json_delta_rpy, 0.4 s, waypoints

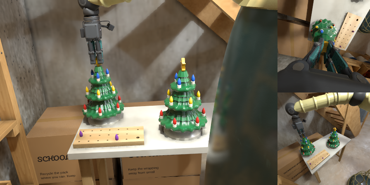R 947 36 284, 1 -1 -100, -91 42 -1, 11. Base. Camera -21 276 504, 85 -37 -36, -42 -91 -6

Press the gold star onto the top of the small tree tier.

{"arm": {"position": {"x": -0.2, "y": 0.0, "z": -7.4}, "rotation": {"roll": 0.3, "pitch": -0.2, "yaw": 0.1}, "grip": 0.00}, "base": {"forward": -0.4, "left": 0.1, "turn_left": 0.0}}
